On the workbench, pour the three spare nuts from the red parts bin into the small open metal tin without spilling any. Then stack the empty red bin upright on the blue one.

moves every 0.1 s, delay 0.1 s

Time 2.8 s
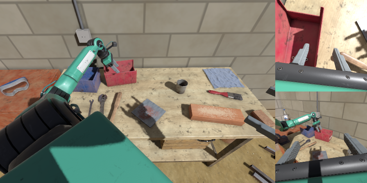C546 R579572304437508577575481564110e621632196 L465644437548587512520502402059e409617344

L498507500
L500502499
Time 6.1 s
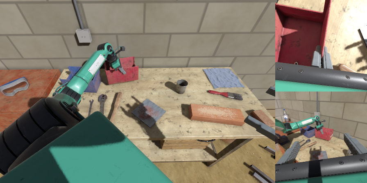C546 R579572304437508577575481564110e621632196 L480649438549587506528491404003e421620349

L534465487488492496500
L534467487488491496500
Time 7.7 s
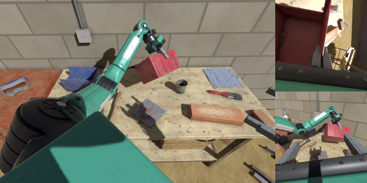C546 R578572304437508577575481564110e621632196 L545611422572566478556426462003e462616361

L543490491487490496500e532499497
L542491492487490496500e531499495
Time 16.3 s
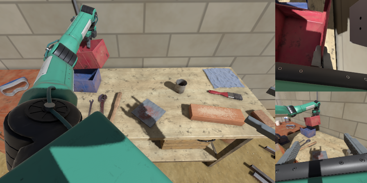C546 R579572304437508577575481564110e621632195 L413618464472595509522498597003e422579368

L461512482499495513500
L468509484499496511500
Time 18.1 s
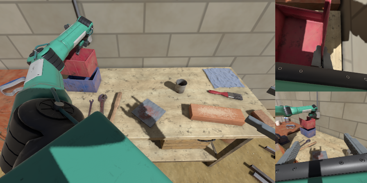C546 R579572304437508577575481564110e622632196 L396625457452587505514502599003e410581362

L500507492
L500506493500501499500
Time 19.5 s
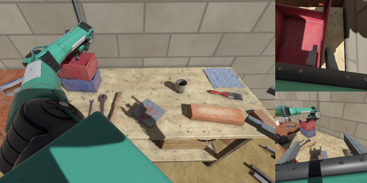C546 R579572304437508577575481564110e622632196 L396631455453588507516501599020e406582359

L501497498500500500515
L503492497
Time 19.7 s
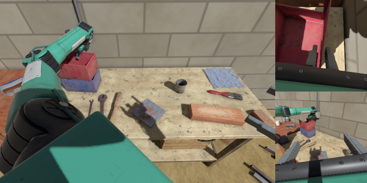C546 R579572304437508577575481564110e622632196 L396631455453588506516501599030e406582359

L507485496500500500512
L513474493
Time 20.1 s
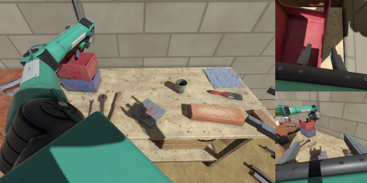C546 R579572304437508577575481564110e622632196 L402622453453588507516501599058e404578359

L521459483500500499512
L518464483
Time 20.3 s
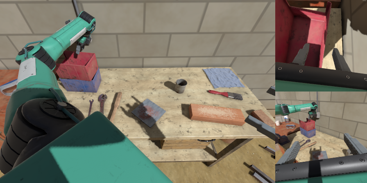C546 R579572304437508577575481564110e622632196 L405615451453588507516500599068e403577359

L515471485
L510480489
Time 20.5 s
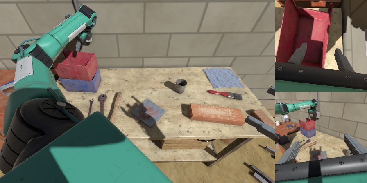C546 R579572304437508577575481564110e622632196 L409608448454588507516500599070e402575358

L506487493
L502494495
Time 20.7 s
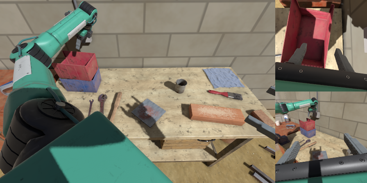C546 R579572304437508577575481564110e621632196 L411604446454588507516501599070e401574358

L501497497
hold
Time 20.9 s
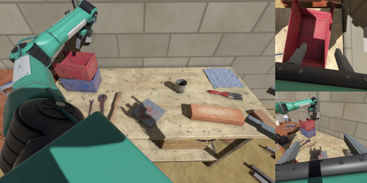C546 R579572304437508577575481564110e622632196 L411604446454588507516501599070e401573358

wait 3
L500499498
L500499499
hold
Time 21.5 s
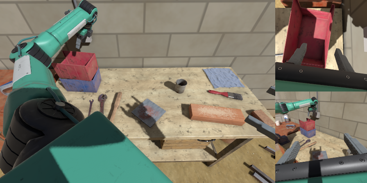C546 R579572304437508577575481564110e622632196 L411604446454588507516501599070e401573358

hold
hold
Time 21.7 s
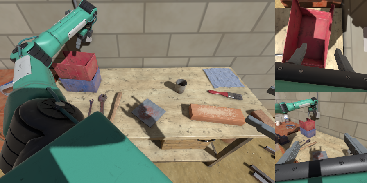C546 R579572304437508577575481564110e622632196 L411604446454588507516501599070e401574358

hold
hold
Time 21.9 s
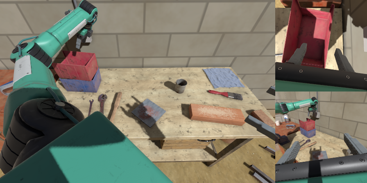C546 R579572304437508577575481564110e622632196 L411604446454588507516501599070e401574358

hold
hold
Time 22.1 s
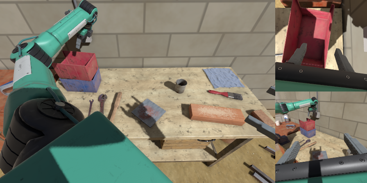C546 R579572304437508577575481564110e622632196 L411604446454588507516501599070e401574358

hold
hold
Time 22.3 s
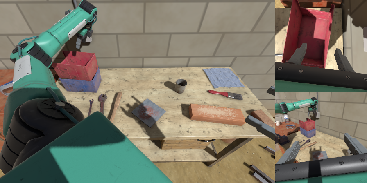C546 R579572304437508577575481564110e622632196 L411604446454588507516501599070e401574358

done
